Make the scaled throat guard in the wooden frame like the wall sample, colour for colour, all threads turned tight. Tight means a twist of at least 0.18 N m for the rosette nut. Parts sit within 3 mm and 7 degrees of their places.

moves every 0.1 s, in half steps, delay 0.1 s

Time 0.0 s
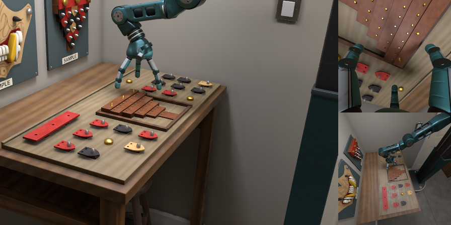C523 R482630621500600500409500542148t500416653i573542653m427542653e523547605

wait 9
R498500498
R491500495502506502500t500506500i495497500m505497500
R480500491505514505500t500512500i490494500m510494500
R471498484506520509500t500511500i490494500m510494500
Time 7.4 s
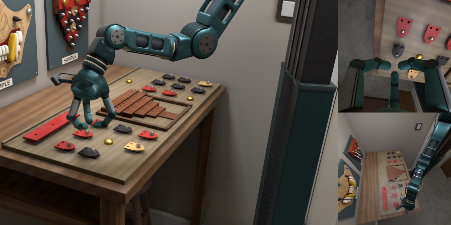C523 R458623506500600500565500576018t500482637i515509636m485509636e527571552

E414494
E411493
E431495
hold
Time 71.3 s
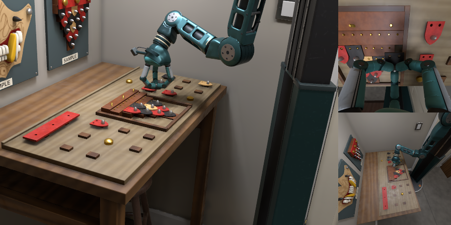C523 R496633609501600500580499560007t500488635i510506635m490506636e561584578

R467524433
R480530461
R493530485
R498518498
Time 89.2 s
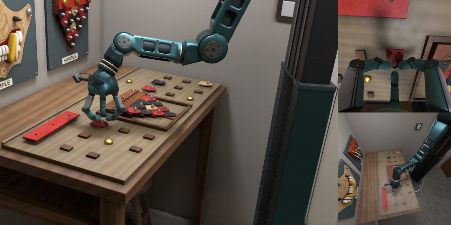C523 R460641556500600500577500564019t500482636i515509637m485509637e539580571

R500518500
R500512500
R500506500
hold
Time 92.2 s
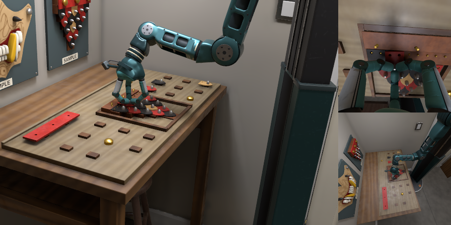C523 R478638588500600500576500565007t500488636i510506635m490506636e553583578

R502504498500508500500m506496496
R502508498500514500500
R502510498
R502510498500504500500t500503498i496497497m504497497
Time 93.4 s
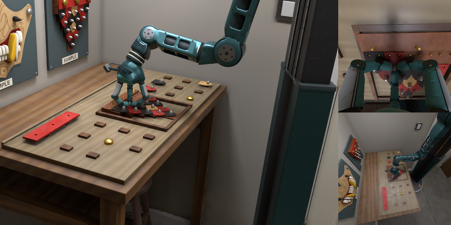C523 R478641588500600500580500559015t500484635i514508635m487508635e555584577

R500488500t500498501i502501501m498501501
R500474502i502501501m500500501
R514468518t500500501i500500501m500500501
R534468536500502500500
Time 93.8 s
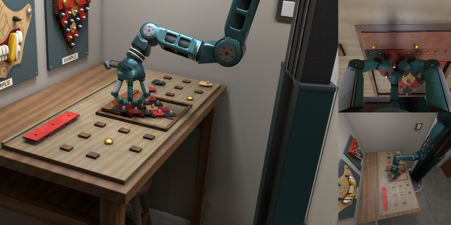C523 R479636589500600500580500559019t500482636i516509636m486508636e555584578

R553476555500506500500t500501500m499500500
R566486569500506500500
R572494576500506500500
R572500578502506498500
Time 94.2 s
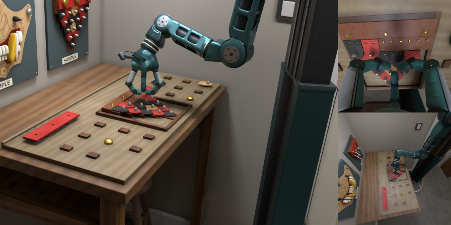C523 R493633603499600499583501556018t500483636i515509636m485509636e562584577

R570502578502506498500
R572502578500508500500
R573500580502508500500
R572500578502506498500
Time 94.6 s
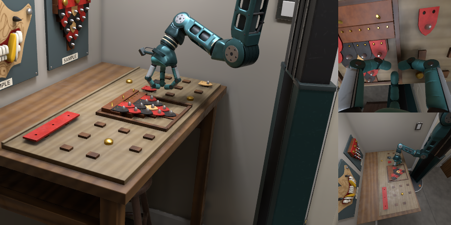C523 R508633620499600499586501551018t500483636i515509636m485509636e564584577

R573500580502506498500
R573500580500506498500
R573500580500506498500
R572502578502506498500
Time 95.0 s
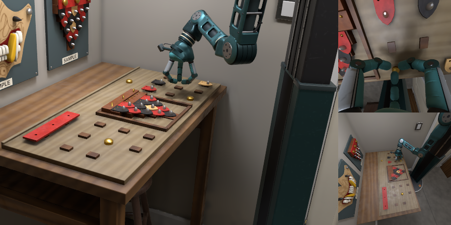C523 R524633637499600499588501547018t500483636i515509636m485509636e563584584

R573500580502506498500
R573500580502506498500
R570500578502508498500
R569502574500508498500
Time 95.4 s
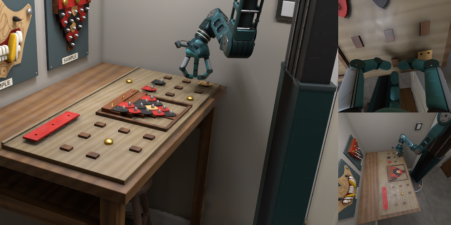C523 R540633654500600500590500543018t500483636i515509636m485509636e564581597

R562508565
R552512555502504500500
R534516538
R518518521
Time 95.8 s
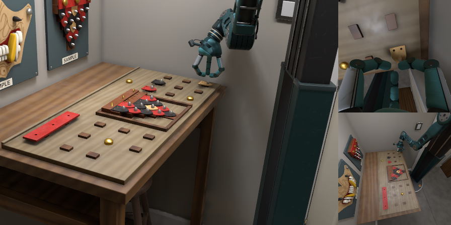C523 R551636666499600500592501540018t500483636i515509636m485509636e567577607

R508512509500502498500
hold
R500500500
hold
R500502500
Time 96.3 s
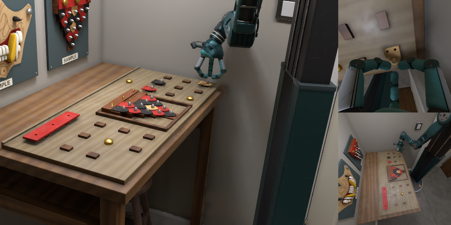C523 R553637667500600499592500539018t500483636i515509636m485509636e567577609

R496510501
R494520501
R494526499
R498526500
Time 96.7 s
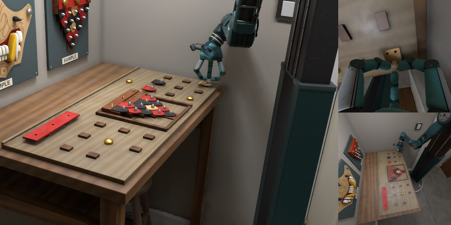C523 R552641667500600499592500539018t500483636i515509636m485509636e567577609

R500520500
R500512500
R500506500
R500502500
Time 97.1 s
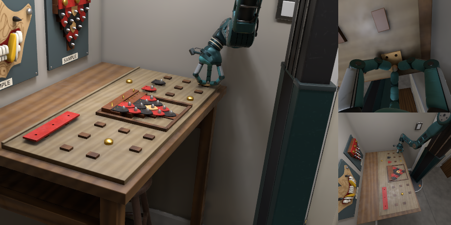C523 R552644667500600499592500539018t500483636i515509636m485509636e567577609

hold
Rt500502500i499499500m502499500
Rt500504500i496498500m504498500
Rt500504500
Rt500504500i496498500m504498500
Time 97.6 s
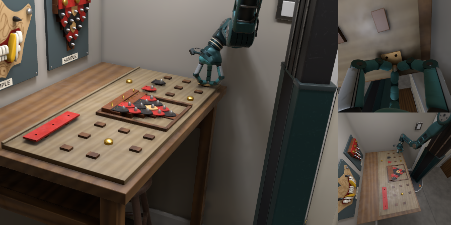C523 R552644667500600499592500539011t500486636i512507636m488507636e567577609

Rt500504500i496498500m504498500
Rt500499500i499500500m501499500
Rt500502497i496497496m504497496
Rt500505495i492495493m508495493
R500500500t500507496i491495493m509495493
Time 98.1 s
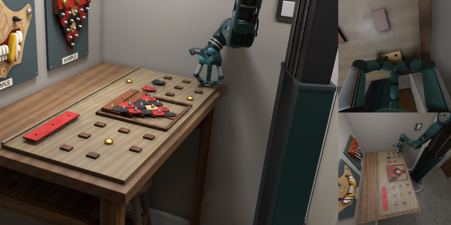C523 R552644667500600499592500539008t500487635i511506635m490506635e567577609

R500488500
R498474498t500505497
R487460486
R472450473
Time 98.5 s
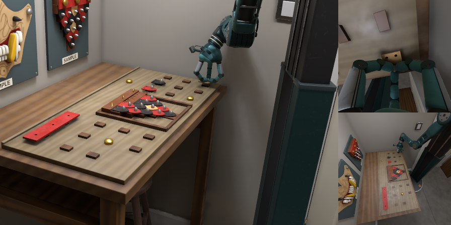C523 R551639666500600500592500539007t500488635i510506635m490506635e567577607

R452456450
R434470433
R424486423
R422496422
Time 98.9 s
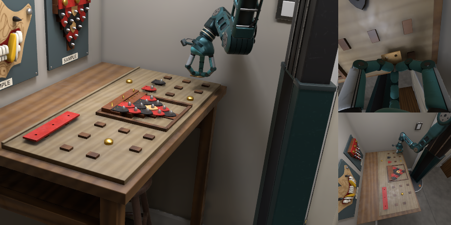C523 R538632653501600500592499539007t500488635i510506635m490506635e563581595

R422500422
R422500422
R422502422
R422502422
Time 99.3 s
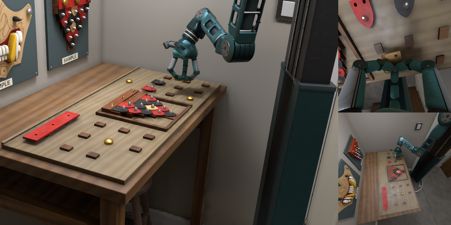C523 R520632636501600500592499539007t500488635i510506635m490506635e562584583

R422500422
R422500422
R422500422
R422500422
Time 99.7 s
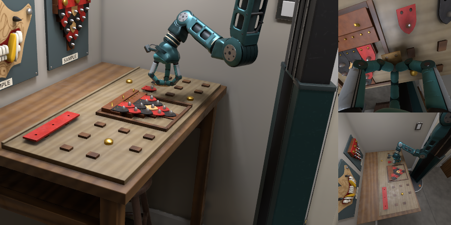C523 R503632619501600500592499539007t500488635i510506635m490506635e563584578

R422502422
R422504424
R430510432
R442516444
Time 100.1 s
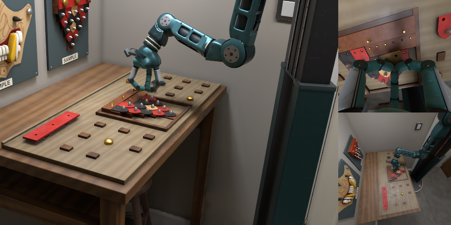C523 R487633602501600500592499539007t500488635i510506635m490506635e560584577

R463524466
R485528487
R498520498
hold
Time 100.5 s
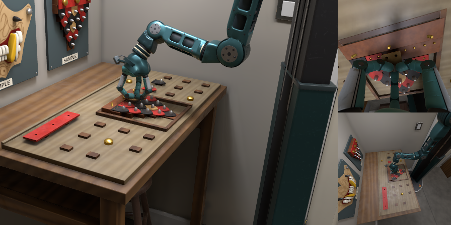C523 R482638598501600500592499539007t500488635i510506635m490506635e558584577

hold
hold
R498504500
R498508500
R498510500
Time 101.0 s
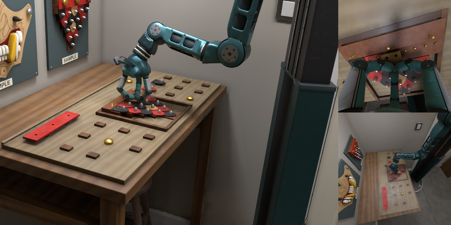C523 R482639598500600499592500539007t500488635i510506635m490506635e558584577

R498510500t500504498i494496496m506496496
R500508500t500501500i498499499m502499499
R500504500t500499500i501500500m499500500
R500502500t500499500i501501500m499501500
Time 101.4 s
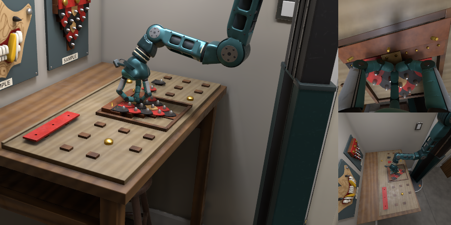C523 R482641598500600499592500539008t500488635i511506635m490506636e558584577

Rt500498500i502501500m498501500
Rt500497500i502501500m498501500
Ri502501500m498501500
R500500500t500498500i502501500m498501500
R500488500t500498500i502501500
R501476504t500499500
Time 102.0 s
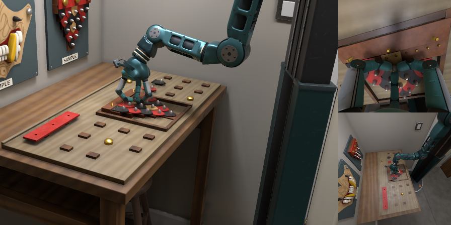C523 R482641598500600499592500539015t500484635i513508635m487508635e558584577

R506468521500498500500m499501500
R513466544500494500500t500500501i501500501m499501501
R519476568500488500500
R527488584500486500500t500499501
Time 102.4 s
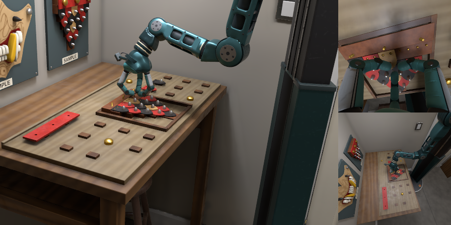C523 R484634604500600500591500542017t500483636i515508635m485508636e556584580

R529494594500486500500
R529498598502484500500
R527502597502484498500
R526504591500486498500
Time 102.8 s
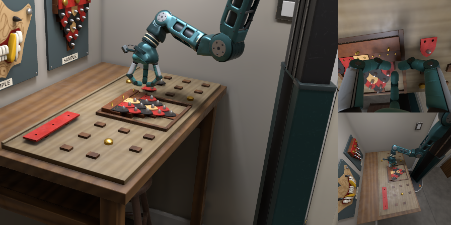C523 R490633625500600500585500552018t500482636i515509636m485509636e551581590

R524508579500488500500
R520514563502490500500
R512516542502494500500
R507516523500496500500
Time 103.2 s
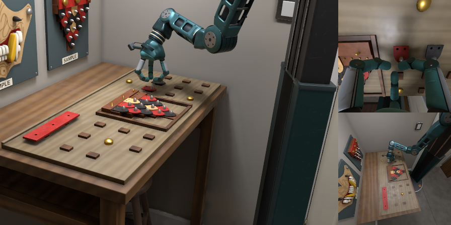C523 R495635641500600500580500559018t500482636i515509636m485509636e548578599

R504510509
hold
hold
hold
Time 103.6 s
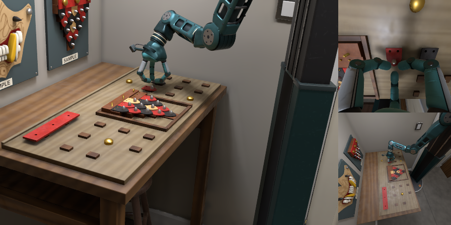C523 R495637643500600499580501560018t500482636i515509636m485509636e548578600

R498512498
R497524496
R499528496
R500526498
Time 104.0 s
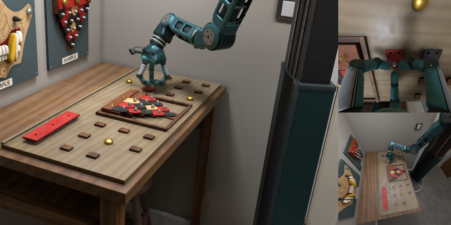C523 R495641642500600499580500560018t500482636i515509636m485509636e548578600

R500520500
R500512502
hold
R500502500
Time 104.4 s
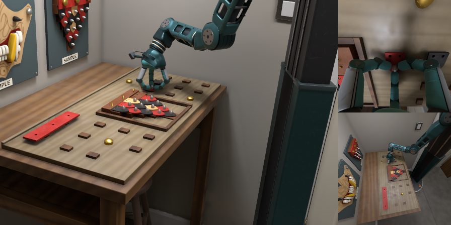C523 R495644642500600500580500560018t500482636i515509636m485508636e547578600

Rt500503500i498499500m502499500
Rt500505500i496498500m504498500
hold
Rt500504501i496498501m504498501
Rt500504501i499499501m500500501
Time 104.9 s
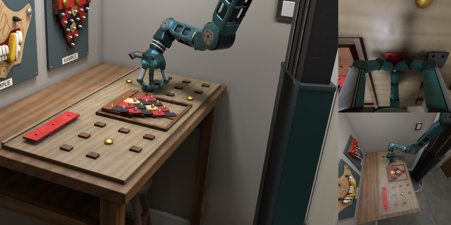C523 R495644642500600500580500560010t500487636i512507636m489507636e547578600

Rt500501499i497498498m503498498
Rt500503496i493496494m507496494
Rt500506494i490494491m510494491
R500498500t500506495i491495493m509495493
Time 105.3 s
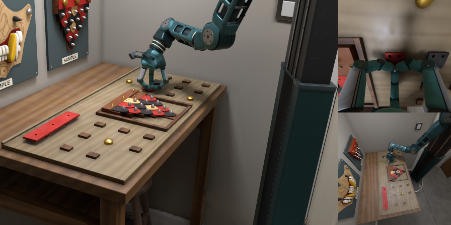C523 R495644642500600500580500560007t500488635i510506635m490506635e547578600

R500488500t500505496
R499474496t500505497
R494458481
R490450461
